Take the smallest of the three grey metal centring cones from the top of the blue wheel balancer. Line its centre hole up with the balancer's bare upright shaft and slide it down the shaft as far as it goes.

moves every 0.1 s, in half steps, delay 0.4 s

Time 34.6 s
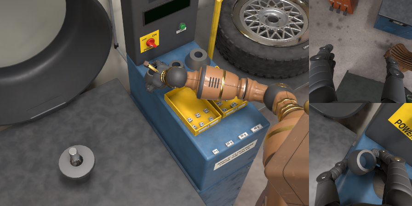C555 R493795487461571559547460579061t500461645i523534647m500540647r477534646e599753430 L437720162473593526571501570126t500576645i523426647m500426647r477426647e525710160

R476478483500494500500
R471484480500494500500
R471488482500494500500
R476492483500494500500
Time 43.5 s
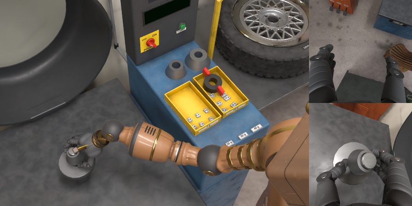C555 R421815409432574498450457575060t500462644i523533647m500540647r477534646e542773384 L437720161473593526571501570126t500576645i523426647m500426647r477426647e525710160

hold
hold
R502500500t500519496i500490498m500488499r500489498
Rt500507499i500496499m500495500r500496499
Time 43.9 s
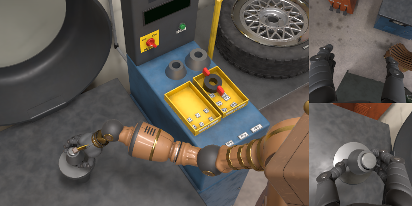C555 R421815409433574498450457575060t500462644i523533647m500540647r477534647e543773383 L437720162473593526571501570126t500576645i523426647m500426647r477426647e525710160

Rt500499500i500501500m500501500r500501500
R502500500500500498500t500498500i500502500m500502500r500502500
Rt500497500i500503500m500503500r500503500
Rt500496500i500504500m500504500r500504500
Rt500491500i500512500m500508500r500511500
Rt500493500i500512499m500505500r500509500
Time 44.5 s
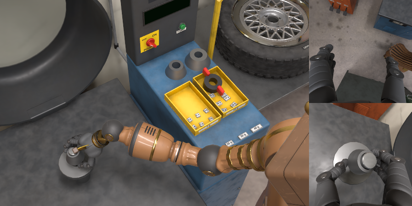C555 R421815409433574498450457575062t500461644i523534647m500541647r477535647e543773383 L437720162473593526571501570126t500576645i523426647m500426647r477426647e525710160

Ri500507500m500501500
Rr500502500
R500498502t500497500i500502500m500501500r500504500
R504492501t500489501i500510500m500510500r500512500
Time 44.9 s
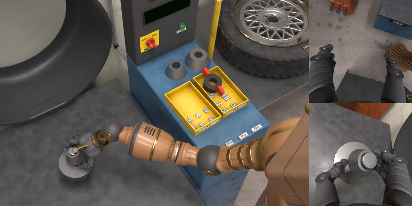C555 R422815409433575498450457575071t500457644i523540647m500545647r477540647e542773383 L437720162473593526571501570126t500576645i523426647m500426647r477426647e525710160

R512482499t500482501i500518500m500518500r500518500
R520470500t500474500i500520500m500520500r500520500
R527460500i500514500r500514500
R533448501i500509500m500510500r500509500
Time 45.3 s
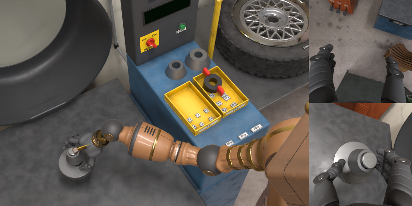C555 R422815409433575498450458575079t500451644i523548647m500548647r477547647e542773384 L437720162473593526571501570126t500576645i523426647m500426647r477426647e525710160

R539440500500498500500i500506500m500506500r500506500
R541436501r500504500
R543436501
R539440502
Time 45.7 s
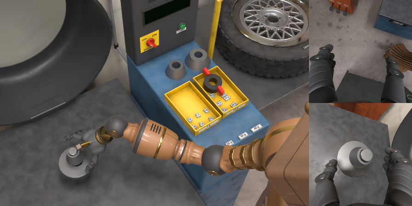C555 R427808409433574498450457575124t500427645i523569647m500569647r477569647e546775385 L437720162473593526571501570126t500576645i523426647m500426647r477426647e525710160

R535448501
R529458500
R522466499
R513478501
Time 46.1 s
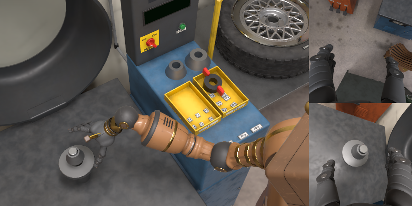C555 R436794409433574498450457575126t500424645i523574647m500574647r477574647e553777389 L437720162473593526571501570126t500576645i523426647m500426647r477426647e525710160

hold
hold
R500500500
hold
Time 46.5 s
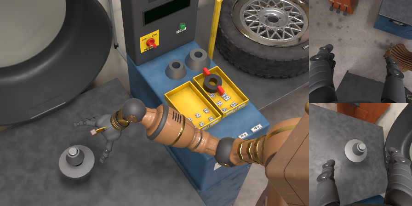C555 R442785409433574498450457575126t500424645i523574647m500574647r477574647e557777393 L437720162473593526571501570126t500576645i523426647m500426647r477426647e525710160

hold
hold
hold
hold
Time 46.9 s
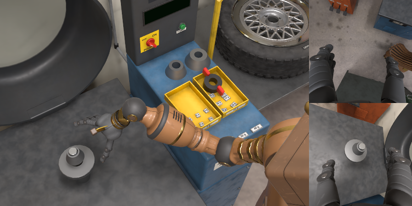C555 R442785409433574497449457575126t500424645i523574647m500574647r477574647e557777393 L437720162473593526571501570126t500576645i523426647m500426647r477426647e525710160

hold
hold
hold
hold
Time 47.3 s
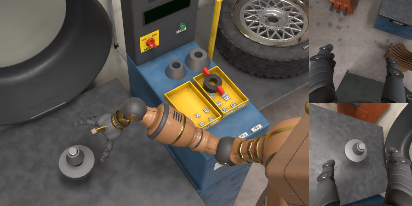C555 R442785409433574497449457575126t500424645i523574647m500574647r477574647e557777393 L437720162473593526571501570126t500576645i523426647m500426647r477426647e525710160

done
